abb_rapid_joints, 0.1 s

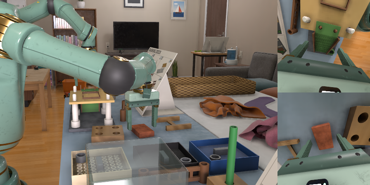R joints 78 50 -74 104 -141 109 115, 508 -256 32, 0 1 -100, -99 15 0, 83. L joints 133 21 -123 114 129 -71 170, 448 84 134, 1 0 -100, -94 34 -1, 98. Torso joints 222. Base. Camera -1 -1081 360, 50 84 -21, 86 -51 0
T_ROB_R: MoveAbsJ [77.6,50.4,-74.0,103.8,-141.4,108.5,115.0], vmax, fine, tool0;
T_ROB_R: g_MoveTo 82.9;
T_ROB_L: MoveAbsJ [133.0,21.1,-123.3,113.8,128.6,-71.3,169.5], vmax, fine, tool0;
T_ROB_L: g_MoveTo 97.6;
Set_torso [222.3];
Set_base [0.0,0.0,0.0];

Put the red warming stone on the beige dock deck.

T_ROB_R: MoveAbsJ [76.0,49.9,-74.1,102.9,-142.0,106.8,115.4], vmax, fine, tool0;
T_ROB_L: MoveAbsJ [134.1,24.7,-120.7,110.3,134.5,-78.3,157.7], vmax, fine, tool0;
Set_base [0.1,0.1,0.0];
